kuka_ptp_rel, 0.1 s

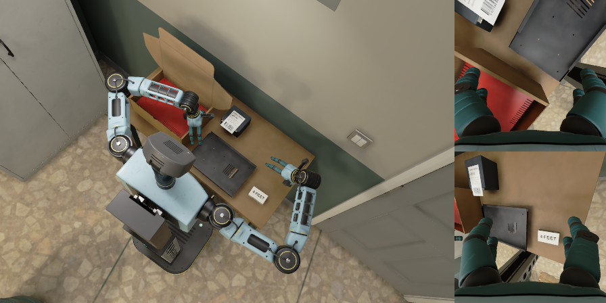R joints 94 94 -82 114 -65 79 -65, 416 -332 200, 21 45 -87, -2 -88 -47, 112, tips 19 -66 131, 19 66 131, -19 66 131, -19 -66 131. L joints 97 49 -87 124 -82 82 -75, 389 93 162, 6 -20 -98, -87 -48 5, 112, tips 19 80 122, 19 -80 122, -19 -80 122, -19 80 122. Torso joints 689. Base. Camera -156 -278 1486, 37 14 -92, 56 -82 10

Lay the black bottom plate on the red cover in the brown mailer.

L: PTP_REL {A1 -0.41, A2 -5.56, A3 -0.88, A4 -2.30, A5 -0.94, A6 0.71, A7 -1.47}
L: GRIP(111.6)
